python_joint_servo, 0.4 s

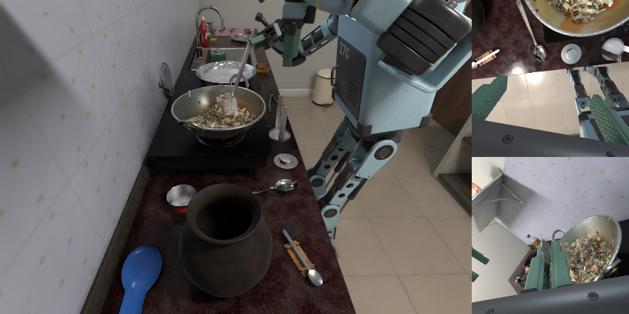R joints 42 36 -35 134 -146 40 -124, 444 -50 1192, 65 76 -2, 62 -55 -56, 5. L joints 123 54 -82 113 -66 109 -136, 361 257 1241, 0 1 -100, -35 -93 -1, 108. Torso joints 509. Base. Camera 520 945 1453, -1 -78 -62, -100 2 -1
right.servo_j([0.728, 0.629, -0.614, 2.343, -2.544, 0.697, -2.169])
right.gripper.move(0.005)
left.servo_j([2.144, 0.940, -1.434, 1.981, -1.150, 1.897, -2.379])
left.gripper.move(0.108)
torso.move(0.509)
base.move(0.000, 0.000, 0.000)

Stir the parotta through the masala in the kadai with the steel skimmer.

right.servo_j([0.763, 0.606, -0.627, 2.328, -2.537, 0.735, -2.160])
right.gripper.move(0.000)
left.servo_j([2.143, 0.941, -1.435, 1.980, -1.151, 1.897, -2.381])
